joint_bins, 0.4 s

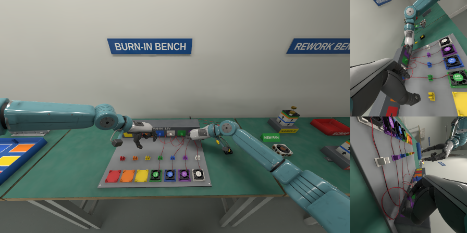R joints 57 28 -49 76 83 -48 -86, 632 -95 28, 58 17 -80, -12 99 13, 1, tips 17 34 106, 19 56 108, 7 45 63. L joints 115 43 -122 103 94 -28 4, 534 128 97, 2 -3 -100, -58 81 -4, 34, tips 15 -13 124, 15 -80 126, 6 -43 74. Torso joints 257. Base. Head 0 37. Camera 175 0 518, 80 0 -60, 0 -100 0

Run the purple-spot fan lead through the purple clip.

128 126 128 123 129 129 124 0 128 128 128 128 128 128 128 128 128 128 128 128 128 128 128 128 89 128 128 128 128 128 128 128 128 128 128 128 128 128 128 128
